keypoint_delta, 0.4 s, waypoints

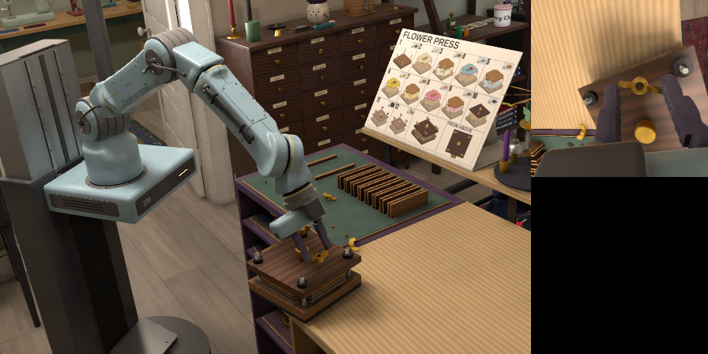R 49 647 1051, 36 89 -28, -85 19 -50, 37. Base. Camera 788, -4 42 90, 100 10 0

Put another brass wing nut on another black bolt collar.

R467514489486501475507485476 B500500500
